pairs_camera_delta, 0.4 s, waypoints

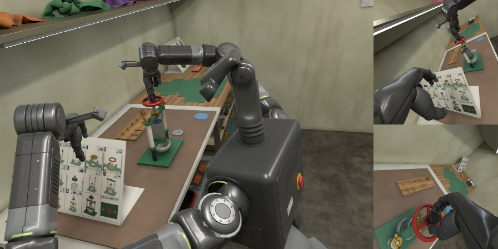R -157 -132 1137, 11 87 48, -20 -46 87, 28, tips 14 24 124, 24 68 125, 6 67 125, -9 40 61, -21 40 55. L -284 56 693, 2 70 71, 29 68 -68, 66, tips 15 -6 124, 24 -87 125, 7 -88 125, -10 -41 66, -21 -39 60. Base. Camera 736, -10 -87 -48

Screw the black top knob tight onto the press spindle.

R: position x=+2 y=-1 z=+2 rotation rx=-5.7 ry=-42.3 rz=-23.4 grip=+5 thumb thumb_x=+1 thumb_y=-2 thumb_z=+0 index index_x=+0 index_y=+2 index_z=+0 middle middle_x=+0 middle_y=+3 middle_z=+0 ring ring_x=+0 ring_y=+0 ring_z=+0 little little_x=+0 little_y=+0 little_z=+0 | L: position x=+3 y=-2 z=+1 rotation rx=-0.1 ry=+0.0 rz=+0.1 grip=-1 thumb thumb_x=+0 thumb_y=+0 thumb_z=+0 index index_x=+0 index_y=+0 index_z=+0 middle middle_x=+0 middle_y=+0 middle_z=+0 ring ring_x=+0 ring_y=+0 ring_z=+0 little little_x=+0 little_y=+0 little_z=+0
